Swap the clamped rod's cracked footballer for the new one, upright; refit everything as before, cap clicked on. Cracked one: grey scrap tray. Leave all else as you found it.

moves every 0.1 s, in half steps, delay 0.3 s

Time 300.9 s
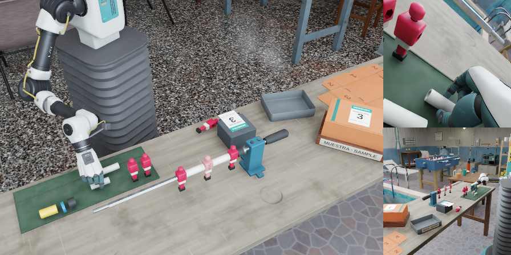C542 R410758467500600500546500411014t515527624i515567625m507545562r490543556l478542551e342709546

R507436486m499500506r500499506l501498506
R515426474m499500506r500500504
R524422457m500499505r500500503l500500503
R533418443r500500502l500500502
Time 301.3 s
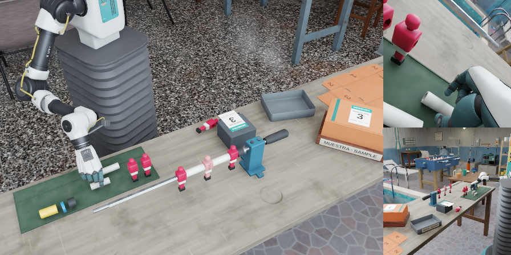C542 R410751466500600500546500411024t515520624i515574625m507544569r490540560l478540555e339706542

R544418437m500500502r500500502
R556422442r500500502
R575434458501500502500r500500502l501500501
R592448475
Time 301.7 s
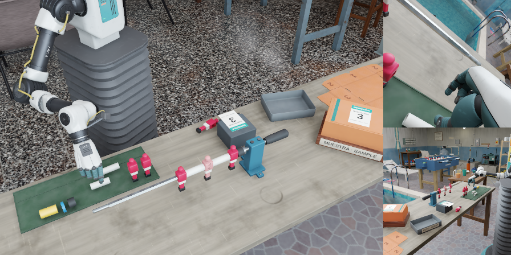C542 R416736456500600500546500411025t515519624i515574625m506543574r490541564l478539559e347703531

R607462491501500502500
R613472501501500502500
R616474507503500503500
R614476509
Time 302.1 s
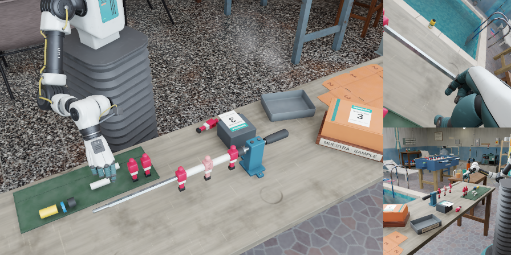C542 R433725450500600502546502411025t515519624i515574625m506544574r490541566l479539559e374706527

R614476509501500502500
R614476509
R614476509501500502500
R611480508501500502500
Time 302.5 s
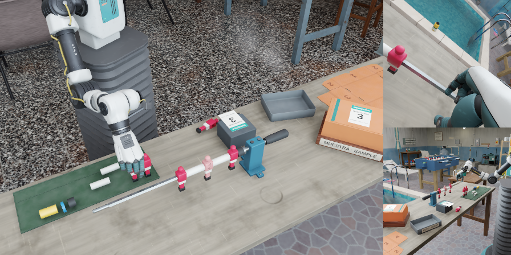C542 R456721451498600504546504411025t515519624i515574625m506544574r490541566l479539560e402703530

R600498507
R579520507500500500500
R546546505t500505499i500496499m500500499r500500499
R518558503t500505500i500496500m500500501r500499500
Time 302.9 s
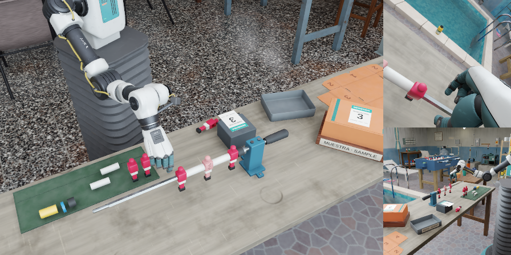C542 R478718452497600505546506411025t515519624i515574625m506544574r490541566l479539560e421692531

R503552503i500496500m500500501
R498536504t500503501i500497501m500500501
R498518504500500500500t500503500i500496500
Rt500504500i500495500r500501500
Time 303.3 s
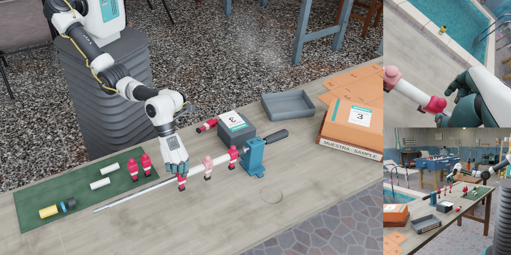C542 R484729453497600506546506411019t515524624i515571625m506543575r490540566l479539560e424690533

R500498503t500505500i500495500
Ri500495500
Rt500502499i500498499m500500499
Rt501507498i501493498m500500498r500500498l500500499
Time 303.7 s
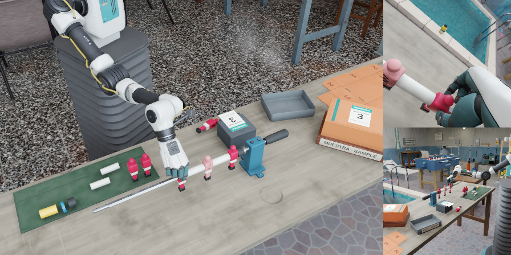C542 R484732453497600506546507411014t515527625i515567626m506543575r490540566l479539560e424690533

Rt501513496i502488496m500500497r500500497l500500497
Rt501514496i502487496m500500497
Rt501514496i502486496m500500497r500500497l501500497
R498494504i501487496m500500497r500500497l501501498
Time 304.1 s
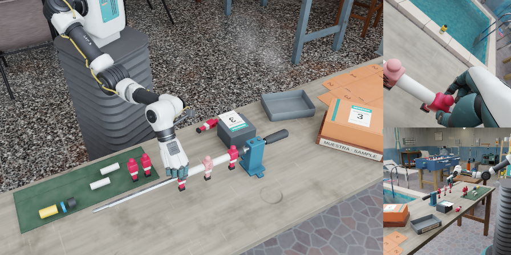C542 R484732453497600506546507411012t515528624i516565625m506544573r490540565l479539558e424690533

Rm500500497l501501498
Rm500500497r500500497l500500498
hold
Rm500500497r500501497l500500498
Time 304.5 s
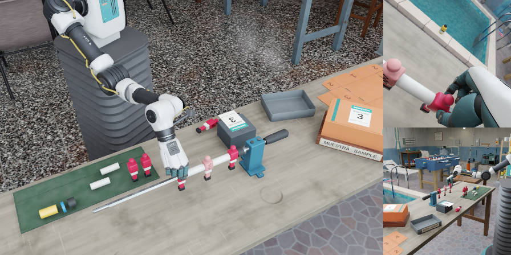C542 R484732453497600506546506411011t515528624i515565625m506544569r490540561l479540555e424691533

hold
R489496499m500500497r500501498l500501498
R470496489
R445496475m500501498r499501498
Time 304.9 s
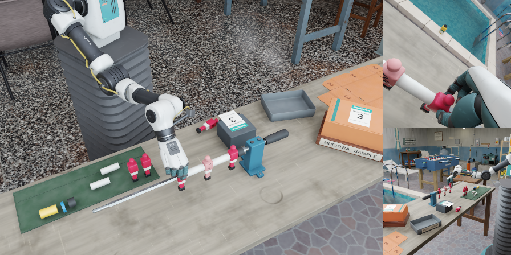C542 R484732453497600506546507411011t515528624i515565625m506544566r490541558l479540553e424691533

R424496465
R409494456m500501499l500501499
R402494454
R402494454
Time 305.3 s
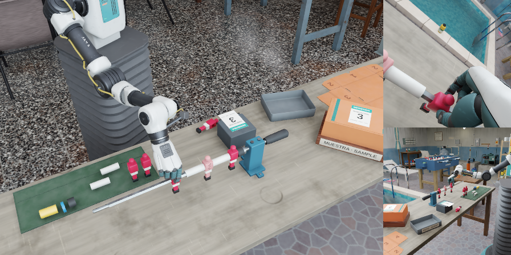C542 R475732448497600506546506411011t515529624i515565625m506544563r490542556l479541552e417694530

R400496453
R400496453
R402494454
R400496453
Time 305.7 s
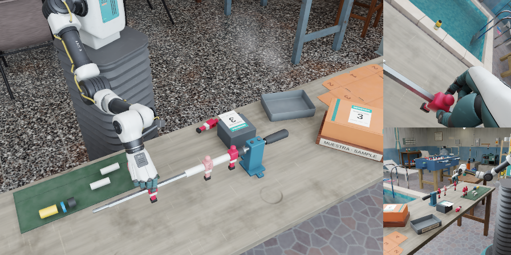C542 R456732438497600506546506411012t515529624i515565625m507545563r490542556l478542551e404696524

R400494453
R400494453
R402494454
R402494454
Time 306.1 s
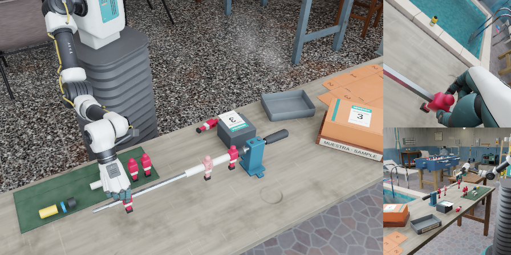C542 R436732428497600506546507411012t515529624i515565625m507545563r490542556l478542551e390695517

R403494456
R408494465
R421492483
R436492517t500513497r500501500
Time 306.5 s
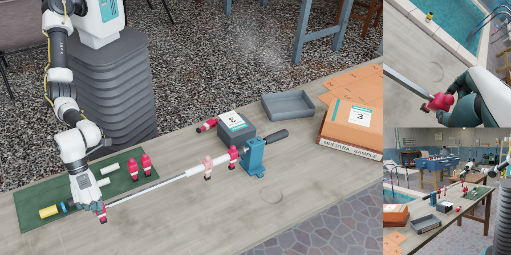C542 R417732418497600506546507412012t515529624i515565625m507545563r490542556l478542551e378690511

R455488556
R478486583
R502486592
R527490592
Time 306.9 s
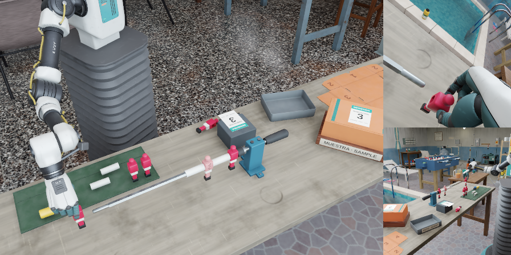C542 R403731419497600505546506411012t515528624i515565625m507545563r490543556l478542551e362690512

R550494591
R566496591
R574496592
R574496592
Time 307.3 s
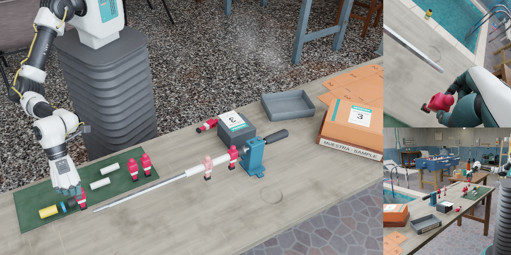C542 R407729437497600505546506411012t515529624i515565625m507545563r490543556l478542551e348693519

R573496590
R567502583
R559516570
R547532552
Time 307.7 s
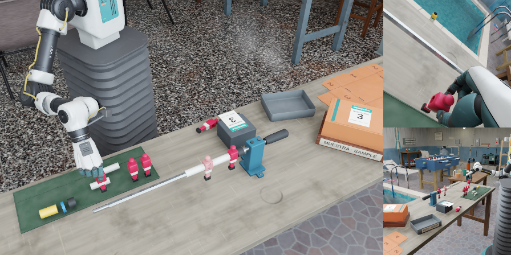C542 R421729455497600505546506411012t515529624i515565625m507545563r490543556l478542551e356704528

R530544532
R513546515
R505538506
R501522502
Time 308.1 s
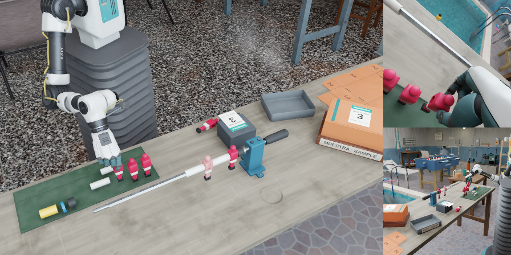C542 R430735466497600505546506411012t515529624i515565625m507545563r490543556l478542551e368713539

hold
hold
hold
hold
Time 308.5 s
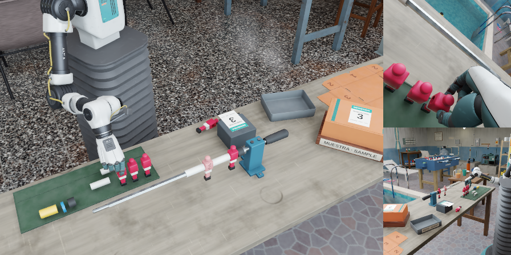C542 R431741466497600506546507411012t515529624i515565625m507545563r490543556l478542551e369714541

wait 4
R501498502t501507498i501493498
Rt499500500i500499500
R501500502t500498500i500502500
Rt500496500i500504500
Rt500492500i500508500m500499503r500499502l500499501
R500492503t501492500i500508500m500499506r500497503l501497503
R498472501497500497500t500495500i500504500r500498506l501498505
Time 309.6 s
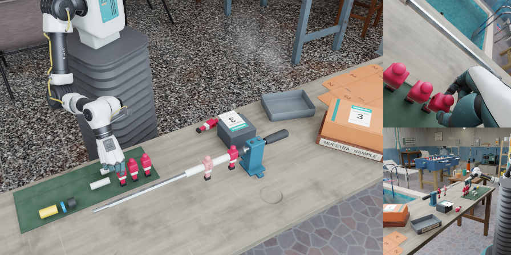C542 R431741466497600506546506411015t514526624i515567625m507545563r490543556l478542551e369715541

R500452500495500497500m500500506r500499504
R510436499492500496500m500500506r500500503l500500502
R526434499492500496500t500502500r500500505l500500504
R557446496t501507500i501496500m500500502r500500504
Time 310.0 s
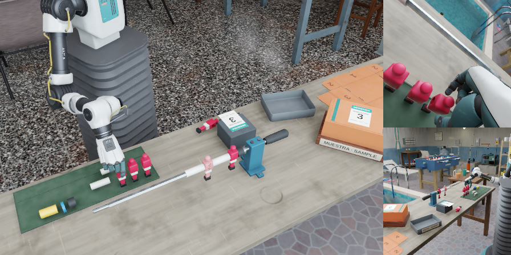C542 R431738466498600505546505411025t515519624i515575625m507544569r490540560l479539555e367714540

R587466492t500501500i500500501m500500501
R610478491t501505499i501495499m499500500
R614480490t500498500i500501500m500500501
R614480490
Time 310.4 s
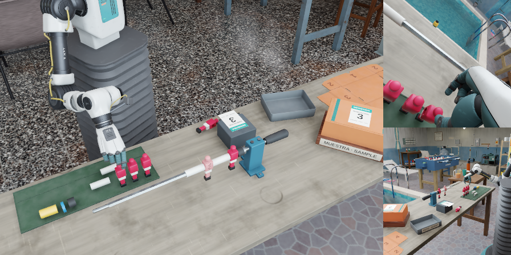C542 R438727465500600500546500411021t515523624i515573625m507544574r490540565l478539559e381714539

R614480490
R613482491
R614480490
R614480490
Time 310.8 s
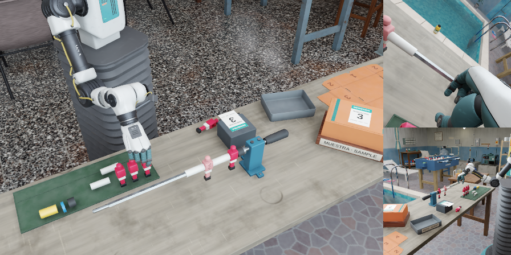C542 R461724463500600501546501411021t515522624i516573625m506544574r490540566l478539559e406707541

R610484491
R597502494
R576524497t500502500i500497500
R543548498t500504499i500496499m500500499
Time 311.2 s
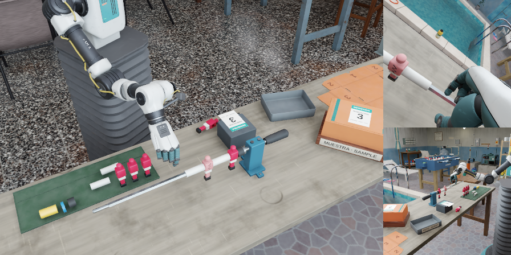C542 R483721461499600501546501411022t515521624i515573625m507544574r490540566l478539559e425694539

R518560500t500504500i500496500m499500500
R500556500t500504500i500496500
R496538501
R497518503t500503500i500496500
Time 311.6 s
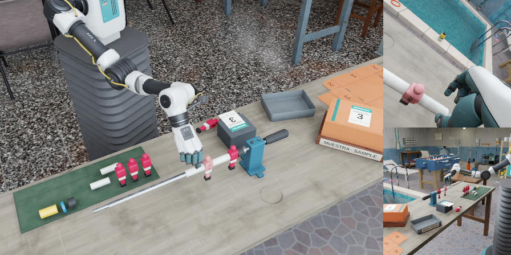C542 R497727460499600501546501411018t515524624i516570625m507544574r490540566l478539559e431688539

Rt500503500i500496500
Rt500503500i500496500m501500500
Rt500503500i500496500
Rt500499500i499500500
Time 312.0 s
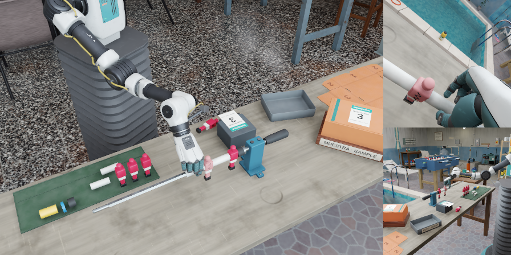C542 R497734459500600501546501411013t515527624i516567625m506543574r490540566l478539559e430689539

Rt500504499i500495499m500500499
Rt501510497i501490497m500500497r500500497l501500498
Rt501514496i502486496
Ri502488496m500500497r500500497l501501497
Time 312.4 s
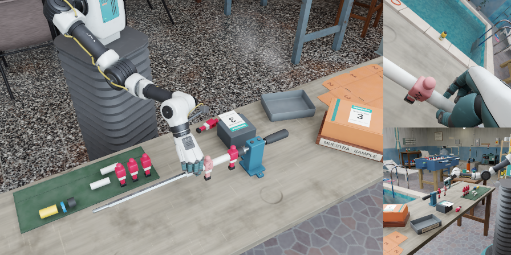C542 R497734460500600501546501411011t515528624i515565626m507543574r490540566l478539559e430689539

Rt501514496i502487496m500500497r500500497
Rm500500497l501500498
Rm500500497r500500497l500500498
Rm500500497l500500498
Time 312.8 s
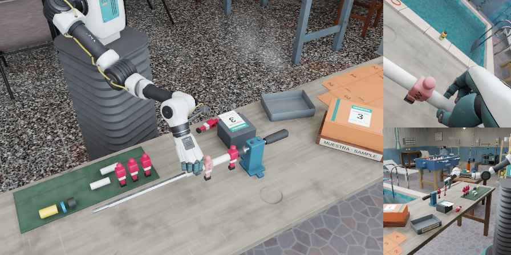C542 R497734460500600501546501411009t515530624i516563625m507544570r490540562l479540556e430689539

Rm500500497r500501497l500500498
hold
R489496499m500500497r500501498l500501498
R470496489
R445496475m500501498r500501498
